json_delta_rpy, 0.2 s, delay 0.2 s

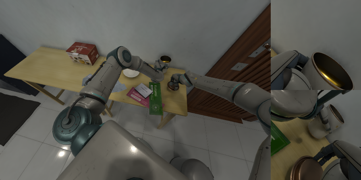R 632 52 778, 6 -9 -99, 80 60 0, 63, tips 13 6 123, 24 85 123, 4 85 123, -8 29 64, -17 31 56. L 768 209 802, 89 -31 -35, -33 -94 1, 86, tips 13 3 123, 21 -99 120, 4 -95 123, -13 -96 120, -28 -94 102. Camera 108 41 1371, 44 31 -84, 58 -82 0

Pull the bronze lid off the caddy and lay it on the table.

{"right": {"position": {"x": -0.6, "y": -0.1, "z": -9.5}, "grip": 0.52}, "left": {"position": {"x": -0.1, "y": -0.1, "z": -0.7}, "grip": 0.76}}
